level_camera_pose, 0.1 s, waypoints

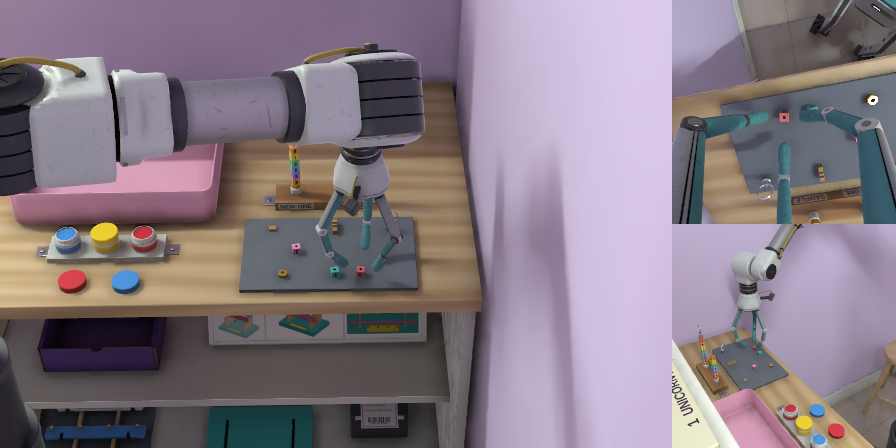R 16 1190 1282, 0 100 0, -76 0 65, 45, tips 0 -29 199, 25 14 199, -25 14 199. Base. Camera 1231, -1 66 75, 100 2 0
R504797571500600500424500565045t500500500i500500500m500500500 B500500500

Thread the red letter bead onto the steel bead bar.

R504798571500600500424500565045t500501500i499499500m501500500
